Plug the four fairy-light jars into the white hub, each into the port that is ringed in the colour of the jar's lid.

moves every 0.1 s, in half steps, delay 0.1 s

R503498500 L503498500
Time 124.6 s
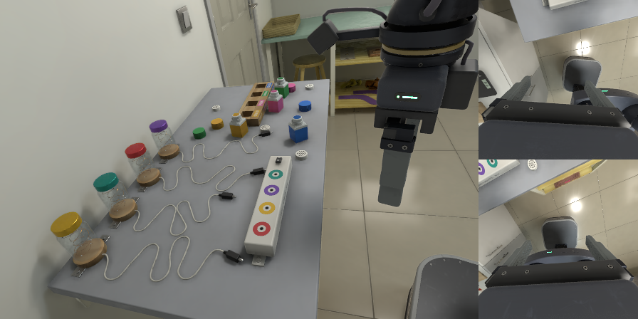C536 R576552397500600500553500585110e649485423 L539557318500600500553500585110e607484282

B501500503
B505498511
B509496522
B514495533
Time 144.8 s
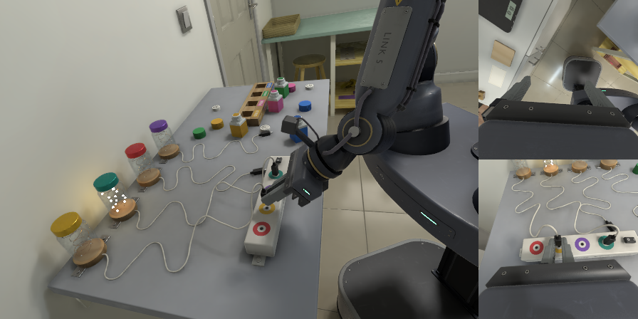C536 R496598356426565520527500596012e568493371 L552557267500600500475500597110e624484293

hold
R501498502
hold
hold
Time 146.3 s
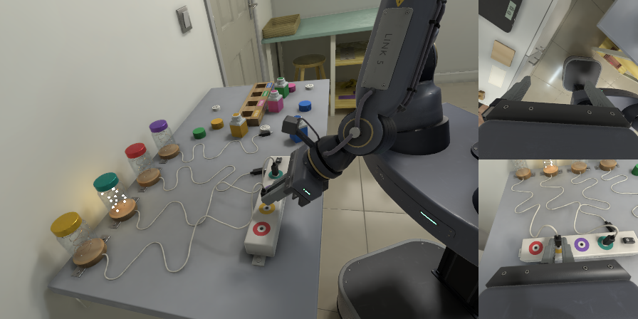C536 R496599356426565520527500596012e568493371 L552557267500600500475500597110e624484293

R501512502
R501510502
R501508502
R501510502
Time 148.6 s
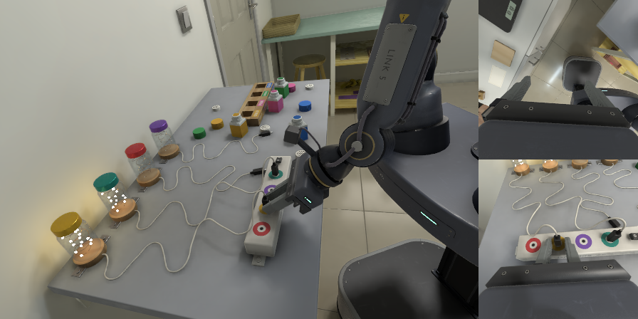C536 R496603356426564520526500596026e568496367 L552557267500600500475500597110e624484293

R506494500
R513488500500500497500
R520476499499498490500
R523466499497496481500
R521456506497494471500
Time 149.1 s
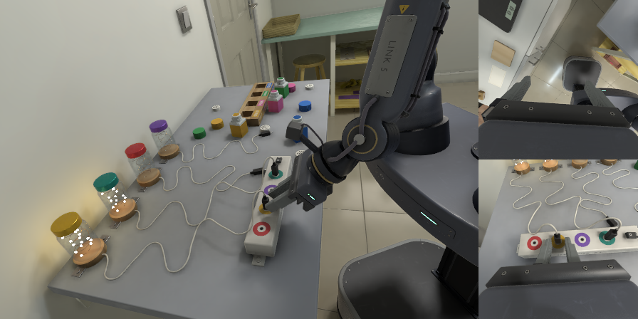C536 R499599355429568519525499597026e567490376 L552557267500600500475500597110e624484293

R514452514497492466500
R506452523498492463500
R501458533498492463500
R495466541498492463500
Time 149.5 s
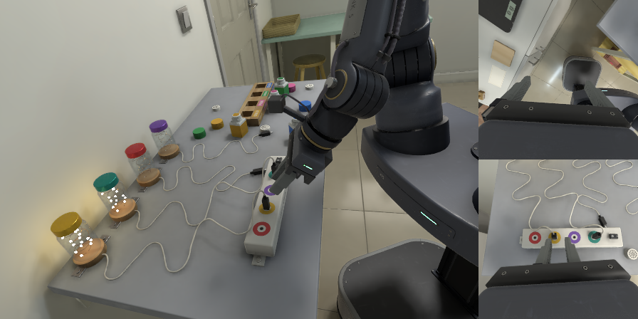C536 R501589359448584514519495598026e560484400 L552557267500600500475500597110e624484293

R490472545498492463500
R489480549498492463500
R488488552498492463500
R487494553498492460500
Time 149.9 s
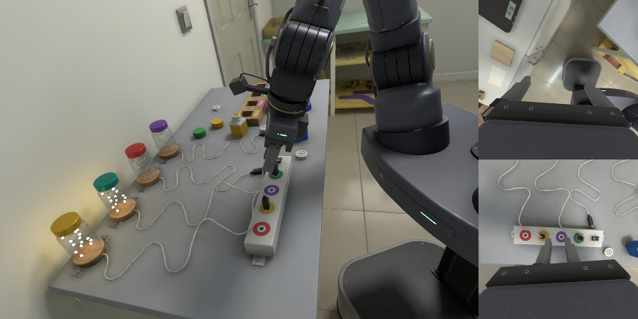C536 R499584368473596510512493599026e555484414 L552557267500600500475500597110e624484293

R488500552498492460500
R490506553498490463500
R491510552497490466500
R491514552498492463500
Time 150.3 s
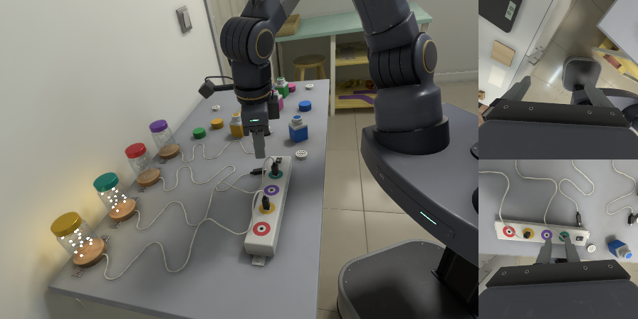C536 R496584380501600508503492600026e547487419 L552557267500600500475500597110e624484293

R493518550498492463500
R495522546498492463500
R495526544498492463500
R495532541498492463500
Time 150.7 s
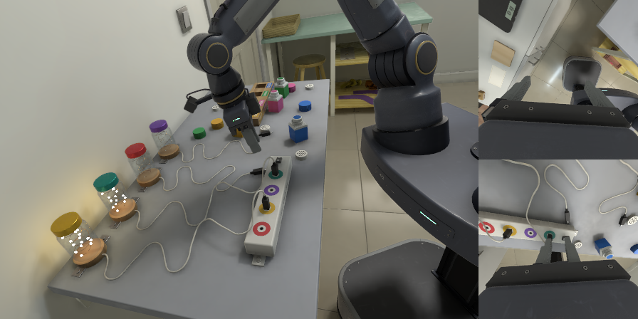C536 R494589390529595507496494600026e535495419 L552557267500600500475500597110e624484293

R497536537498492463500
R498534525499492464500
R500530516499494467500
R502522509498494473500
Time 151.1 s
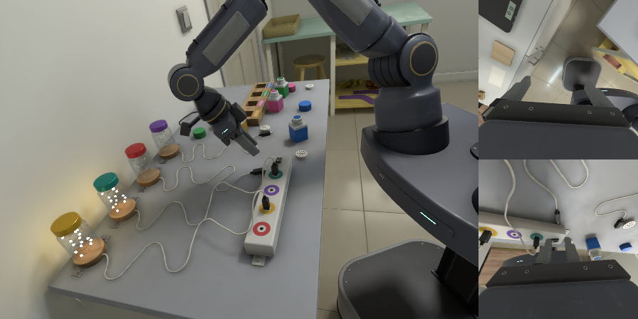C536 R493596397555583508488498599026e521507417 L552557267500600500475500597110e625484293

R503512503499496483500
R503506500501498492500
hold
hold
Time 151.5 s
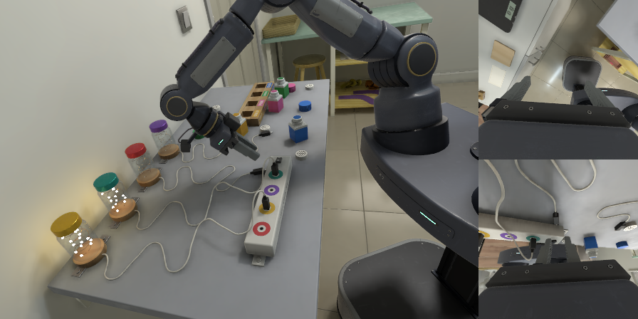C536 R493599397564576509486500599026e517512415 L552557267500600500475500597110e625484293

hold
hold
R500498500
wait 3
R503510500500502500500
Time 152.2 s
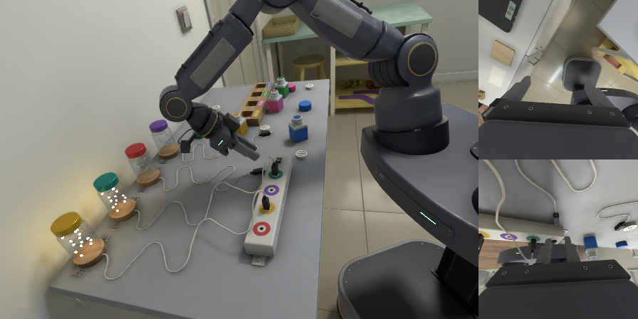C536 R493599397564577509486500599026e517512415 L552557267500600500475500597110e625484293

R502522499
R502538499498504501500
R500546500498506501500
R501542502
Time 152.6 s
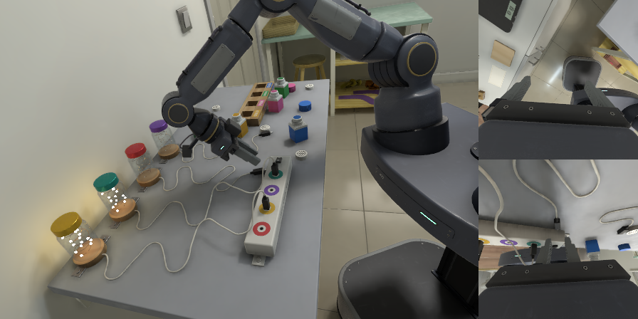C536 R493605397564577507488500599026e515515415 L552557267500600500475500597110e625484293

R501536502500502500500
R503524500
R501512502
R501506502
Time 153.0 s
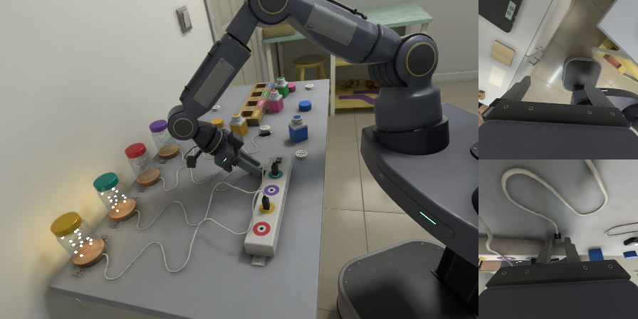C536 R493612397564576506490500599026e513518415 L552557267500600500475500597110e625484293

hold
hold
R501498502500500500474
hold
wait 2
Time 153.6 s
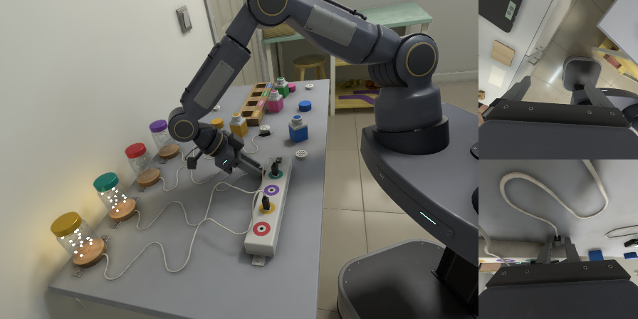C536 R493612397564576506490500599019e513519415 L552557267500600500475500597110e625484293

R502498499
hold
hold
hold
R501490502501502507500
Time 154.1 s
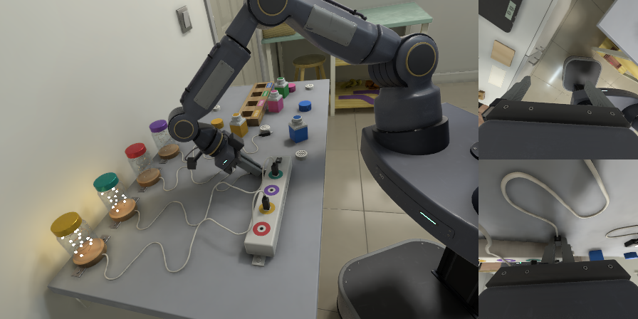C536 R493612397564576506490500599012e513518415 L552557267500600500475500597110e625484293

R503478500502502514500
R503458497502504522500
R502440493503506531500
R502430490503506534500
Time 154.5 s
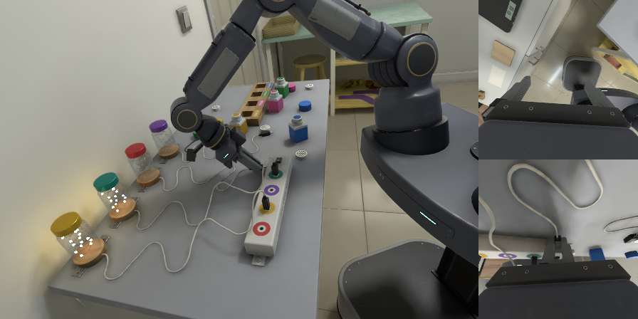C536 R493606396554584506493498600012e522507417 L552557267500600500475500597110e625484293

R503428485503506534500
R499426474503506534500
R501430467504506533500
R501434457504508533500
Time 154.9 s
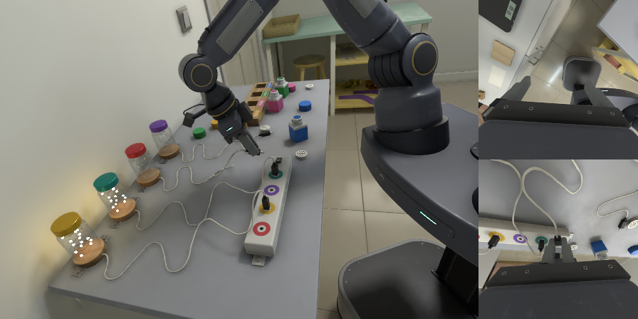C536 R493590392530595506498495600012e537493419 L552557267500600500475500597110e624484293

R502440449503508534500
R501448442504506536500
R503456438504506536500
R500464432501506536500
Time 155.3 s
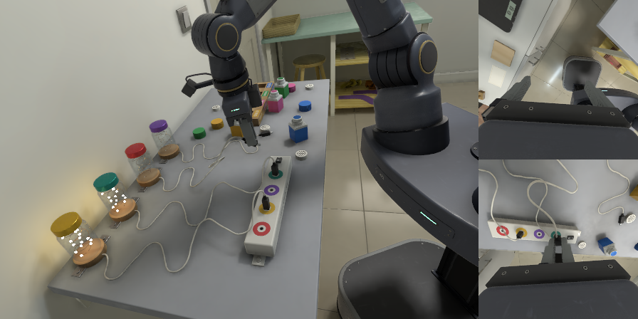C536 R493578380504600508505492600012e549486418 L552557267500600500475500597110e624484293

R501472429501506536500
R501484426503506534500
R500494422503506534500
R501506423503506534500
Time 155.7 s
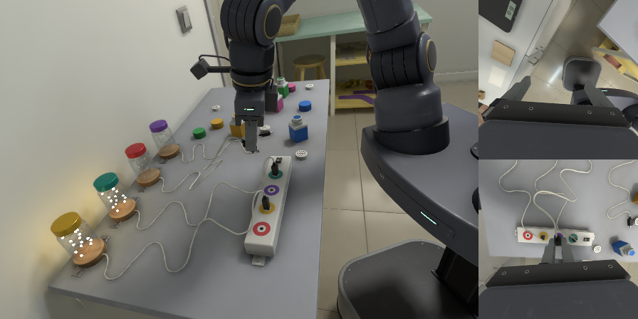C536 R493573363478597510512493599012e554485410 L552557267500600500475500597110e624484293

R502520428503506534500
R501536436504508536500
R499550446502508537500
R499562459501506536500
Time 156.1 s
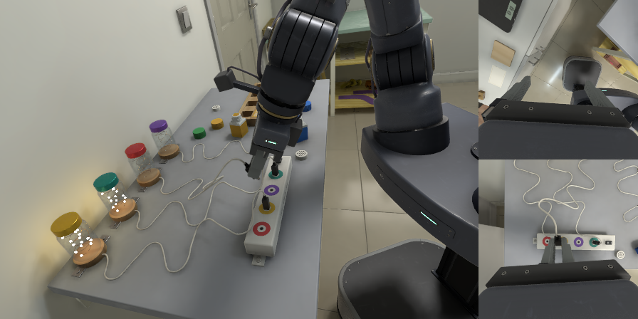C536 R493579348454588514519494598012e557486392 L552557267500600500475500597110e624484293

R501568473503506534500
R500562487503506534500e531536401
R499552496503506534500e537540407
R500536500501506526500
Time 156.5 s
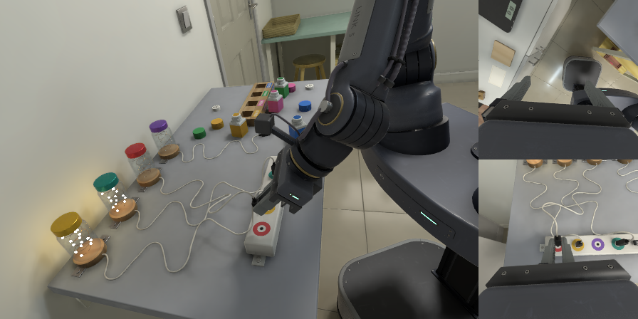C536 R492594342433572519524498597012e564494371 L552557267500600500475500597110e624484293

R501522502501504517500
hold
R501502504
R503500503498500501500
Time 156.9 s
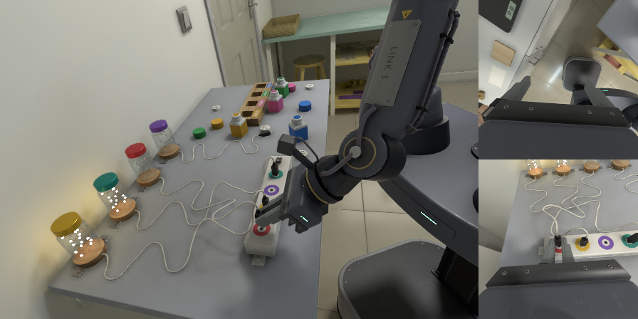C536 R492598342426564521527499596012e568497364 L552557267500600500475500597110e624484293

hold
R501498502500500500500
hold
hold
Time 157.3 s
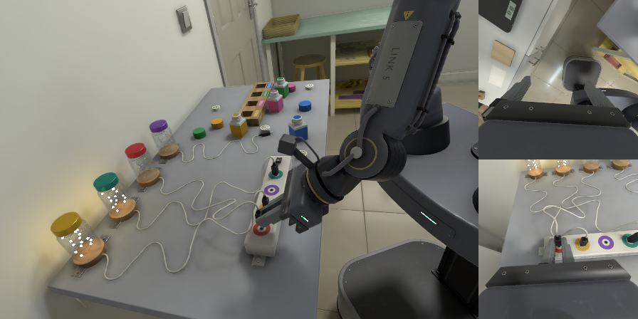C536 R492598342426564521527500596012e568497364 L552557267500600500475500597110e624484293

hold
R501502502
R501506502
R500510503
